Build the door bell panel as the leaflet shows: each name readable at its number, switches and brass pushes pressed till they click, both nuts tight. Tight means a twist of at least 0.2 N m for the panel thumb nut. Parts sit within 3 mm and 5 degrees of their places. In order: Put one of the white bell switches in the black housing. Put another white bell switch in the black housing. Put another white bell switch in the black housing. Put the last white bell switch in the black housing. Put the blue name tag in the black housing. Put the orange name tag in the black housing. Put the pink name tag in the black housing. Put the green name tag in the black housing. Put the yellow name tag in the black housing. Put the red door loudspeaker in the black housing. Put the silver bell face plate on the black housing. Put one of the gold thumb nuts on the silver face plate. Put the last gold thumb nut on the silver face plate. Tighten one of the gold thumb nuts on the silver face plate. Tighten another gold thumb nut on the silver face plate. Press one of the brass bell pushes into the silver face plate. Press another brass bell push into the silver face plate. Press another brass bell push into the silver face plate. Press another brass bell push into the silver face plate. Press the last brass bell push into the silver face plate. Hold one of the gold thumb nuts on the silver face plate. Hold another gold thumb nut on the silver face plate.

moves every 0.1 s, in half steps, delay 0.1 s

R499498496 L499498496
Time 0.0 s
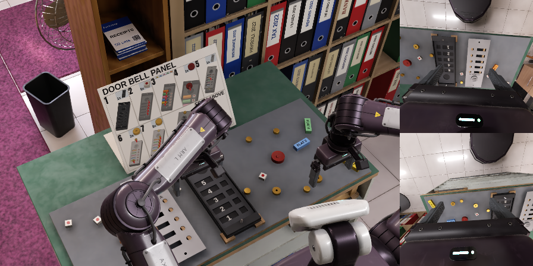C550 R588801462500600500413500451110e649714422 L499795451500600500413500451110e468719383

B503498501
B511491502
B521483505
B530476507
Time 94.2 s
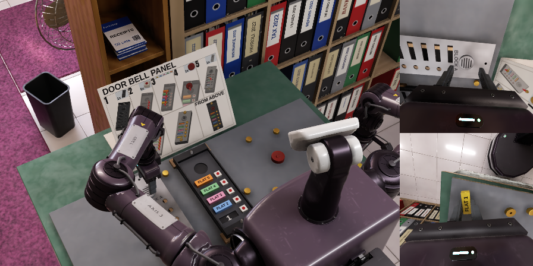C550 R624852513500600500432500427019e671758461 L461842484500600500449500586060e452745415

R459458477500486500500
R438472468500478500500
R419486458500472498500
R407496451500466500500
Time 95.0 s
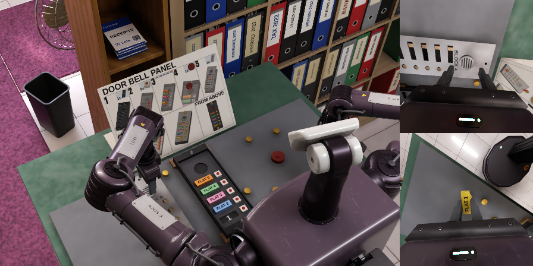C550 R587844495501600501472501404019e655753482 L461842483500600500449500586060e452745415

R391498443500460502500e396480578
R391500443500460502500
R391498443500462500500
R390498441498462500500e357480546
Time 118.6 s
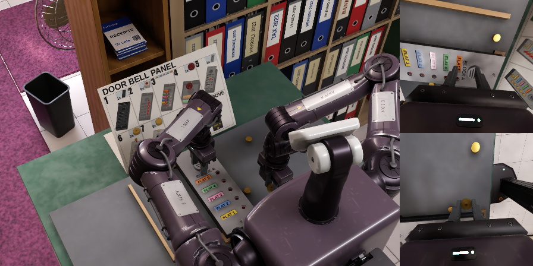C550 R551844477500600500551500414024e613746501 L499842494500600500443500582041e469748430

R431498422 L480500394500482500500e428480444
R433498424 L480500389500482500500e431494439
R442500434 L482498389500482498500
R453500446 L480498387498482499500
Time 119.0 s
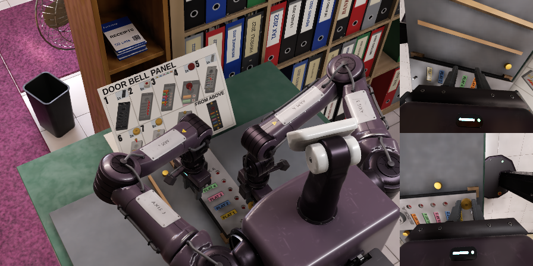C550 R536844462500600500551500414024e591747500 L494842470500600501432499573041e452745415

R468498463 L480500387498482500500
R482498478 L480500389498482500500
R493498489 L482500395498484500500e458500424
L483500401498484500500e465498424
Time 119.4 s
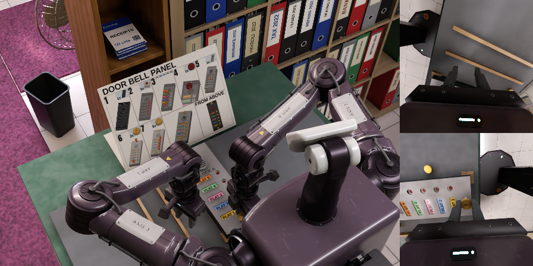C550 R531844456500600500551500414024e584748499 L489842446500600501423499563041e441746398

L487500417500486500500
L489500433500488500500
L492498452498492500500
L497498472
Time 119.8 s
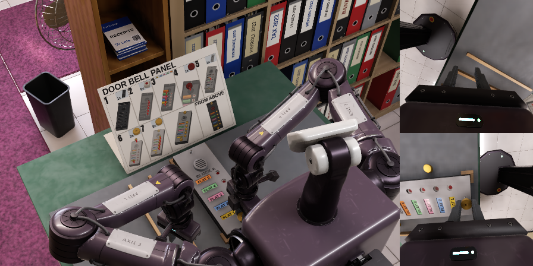C550 R531844456500600500551500414024e584748499 L486842430500600501417500556041e436746384

L501500487
hold
L504498499500500500500
hold
hold
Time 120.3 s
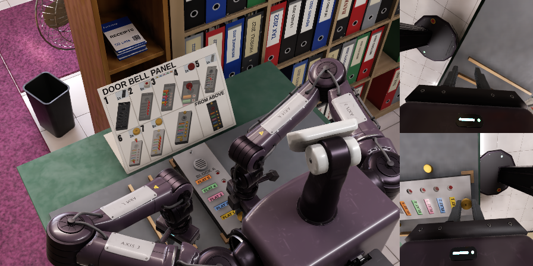C550 R531844456500600500551500414024e584748499 L486842429500600500417500556041e436747383

hold
hold
R504500501 L503500503
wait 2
L502498500
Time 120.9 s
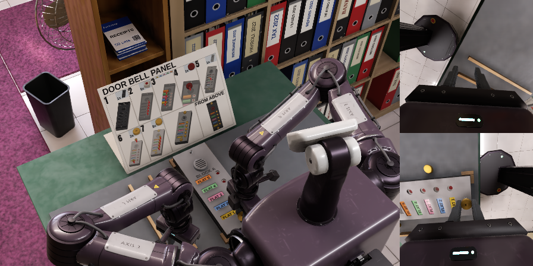C550 R531844456500600500551500414024e584748499 L486843430500600500417500556041e436747384

hold
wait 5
R502504500
R502512501
R502516501
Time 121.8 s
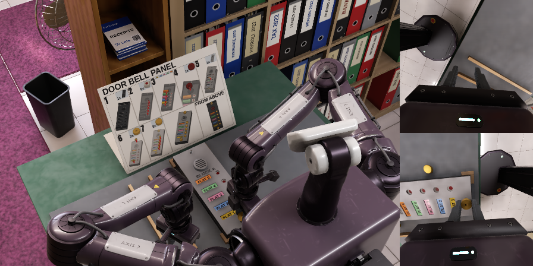C550 R531846456500600500551500414024e584749499 L486842430500600500417500556041e436747384

R502514500
R502508500
R502500501
R500498502
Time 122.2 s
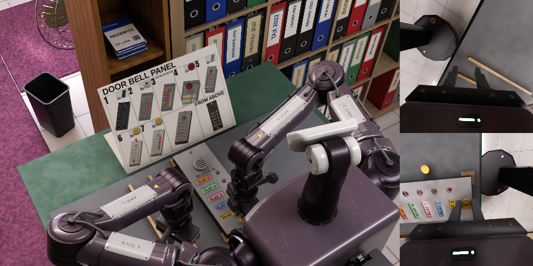C550 R531848456500600500551499414024e584750499 L486842430500600500417500556041e436747383

R498498500
R500500498
R501500496502500501500
R503500497
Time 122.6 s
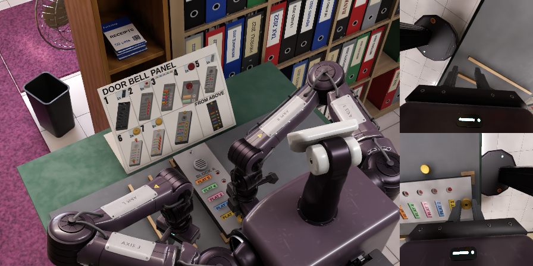C550 R531848456500600500551500414024e583750499 L486842430500600500417500556041e436747384

R506498499
R504498501
R503500503
R500506502
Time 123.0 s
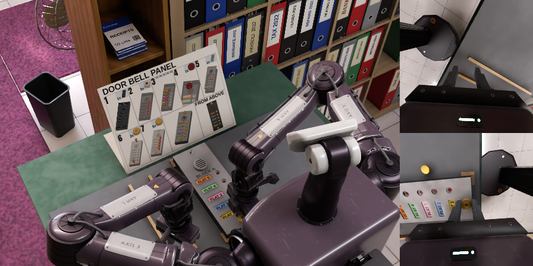C550 R531848456500600500551500414024e584750499 L486842430500600500417500556041e436747384

R500510500
hold
R502502500
hold
hold
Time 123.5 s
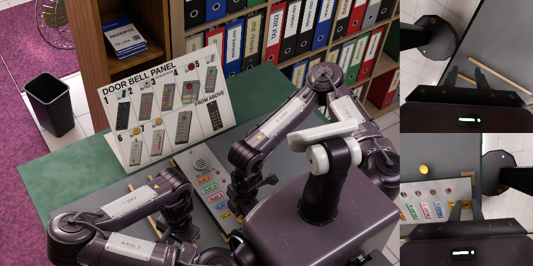C550 R531849456500600500551500414024e583751499 L486843430500600500417500556041e436747384

R502498500500500500511
R502496500
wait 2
R503496497
R503498497e498492499
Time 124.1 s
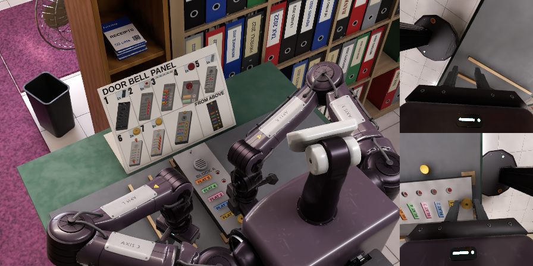C550 R531849456500600500551500414035e583751499 L486842430500600500417500556041e436747384

hold
R502498500 L504498499500498500500
R502494500 L511498503
R504490499 L521498509500496500500
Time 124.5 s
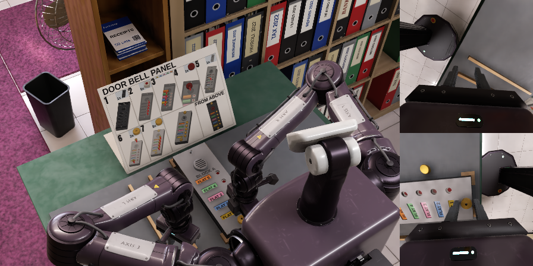C550 R531848456500600500551500414035e583750499 L487842430500600500416500555041e436747384

R511486503500494500500 L536498520500490500500
R521486511500486500505 L553498530500484500500e523498568
R536488522500474500500 L571498538500480500500e536494588
R551492532500460502500 L583498545500478500500e549482597
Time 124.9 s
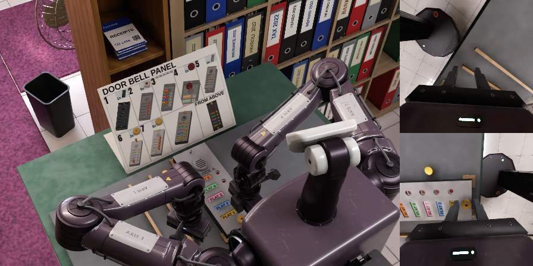C550 R535846459501600500560500420035e588747500 L497842437500600500411500545041e441746399

R568496543500446500500 L591498551500476500500e563488602
R579498550500436500500 L594498553500476500500e567500593
R584498555500430500500 L591498549500476500500
R588498556500428500500 L583498545500476500500
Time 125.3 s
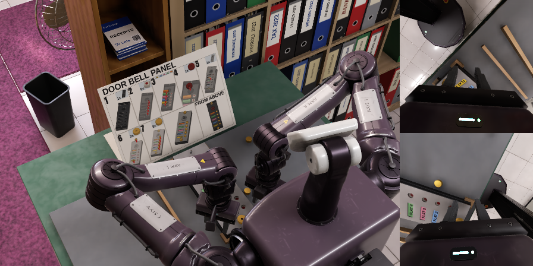C550 R552845470500600500590500456040e610744501 L517842448500600500404500528041e456745420

R588498556500426500500e616490479 L569498538502480500500e565492552
R586500555500426500500e618506468 L557500529502484500500e558482541
R586498557502426500500e617524458 L538498521502488500500e539492525
R588498556501426498500 L521498511500494498500
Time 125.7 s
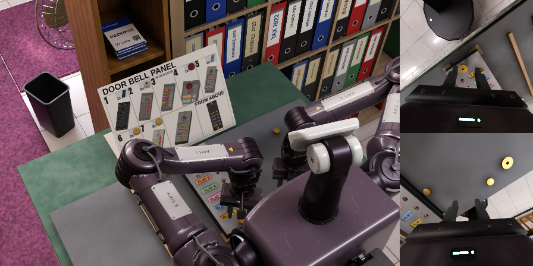C550 R574845485499600500598501518040e638745493 L531842456499600500401499514041e469744429

R583498553501428498500 L509498504
R574498549502432500500
R566498543500440500500 L497500497502500500500
R556498535500452500500
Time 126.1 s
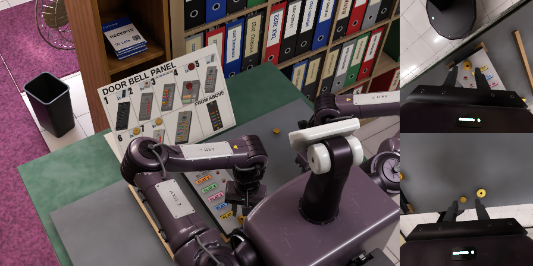C550 R589845495499600500582501558040e657751480 L532842457500600500401500514041e469744430

R539500523501468498500
R522498513501480498500
R507498504
R500498500
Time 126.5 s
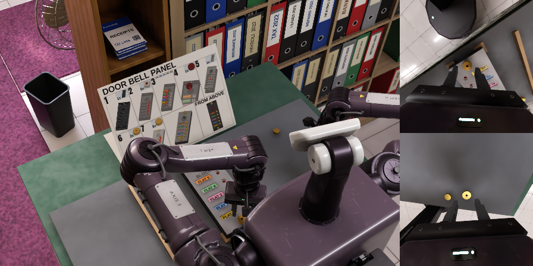C550 R595845499500600500571500571040e660753476 L532842457500600500401500514041e469744430

hold
hold
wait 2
R497498497 L499498496
L497498497
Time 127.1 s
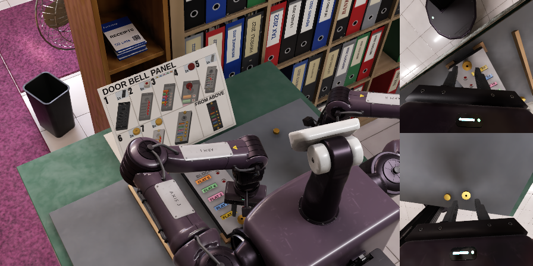C550 R595845499500600500571500571040e660753477 L532842456500600500401500514041e469744430

hold
R499498496
hold
hold
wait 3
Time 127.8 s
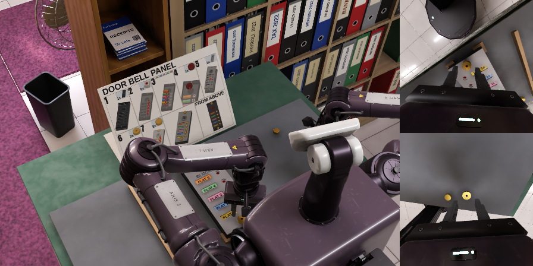C550 R595845499500600500571500571040e660753477 L531842457500600500401500514041e469744429

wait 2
R500512498 L499506496
R500526498500498500500 L499514496
R502536500e494510508 L499522496e503508503
R500538500 L500526498500500500495e508516506
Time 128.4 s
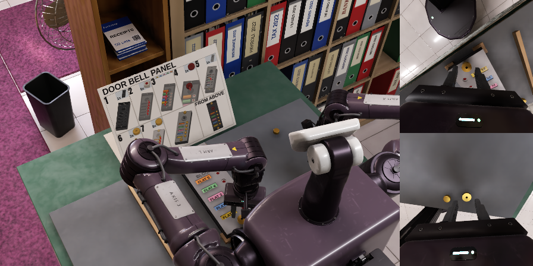C550 R595850499500600500570500571040e659754478 L531845456500600500401500514041e469746430

R500538498e490508511 L500522498e503512505
R500532498502500501460e494510508 L499516496e503512503
R501522496e495506503 L499510496
R499508496e495502503
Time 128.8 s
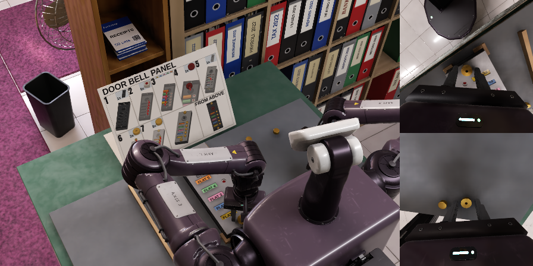C550 R595858499500600500570500571040e658755479 L531849456500600500401500514036e470748431

R499502496500500500500e496502501
hold
hold
hold
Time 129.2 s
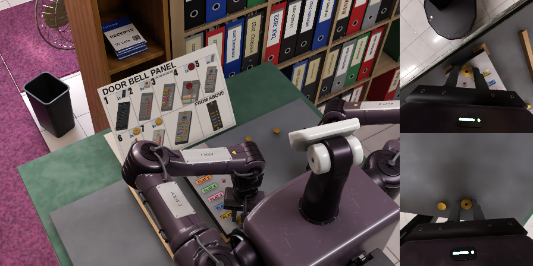C550 R595858499500600500570500571025e658755479 L531849456500600500401500514036e470748431

hold
L499498496500500500465
hold
L500498498
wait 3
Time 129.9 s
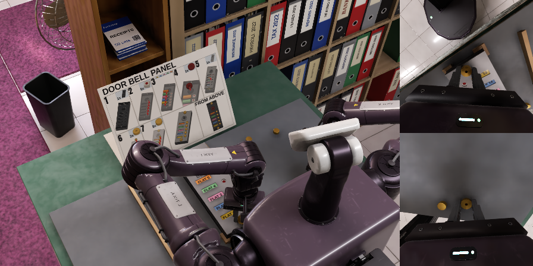C550 R595858499500600500570500571025e658755479 L531849456500600500401500515025e470748431

R500488498 L500498498502514500500
R500468498 L500500498502542500500
R495452497500498500500 L500500498500572500500
R485444500500494500500 L500500498500596500500e518470506
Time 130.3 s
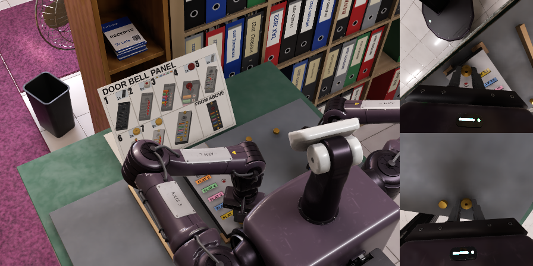C550 R595854499500600500570500572025e659755478 L531849456500600500407500536024e471746431

R468448504500486500500 L500500498500608500500
R451464508500478498500 L500500498500612500500
R429480514500470498500 L500500498500612500500e519466503
R411490516500462500500 L500500498500614500500
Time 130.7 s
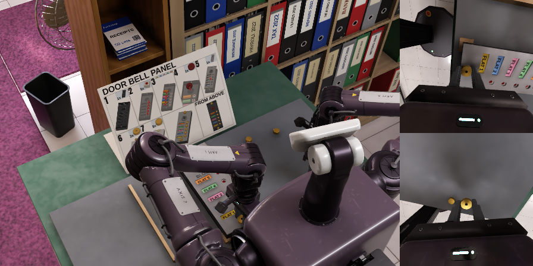C550 R584844501500600500557500582025e651752485 L531849456500600500474500596024e475738432

R402496519500456500500 L500500498500614500500e526466504
R398498519500452500500 L500500498502612500500
R393498519500452502500e392482546 L500500498502612500500e529466501
R391498519500452502500 L500500498500612500500
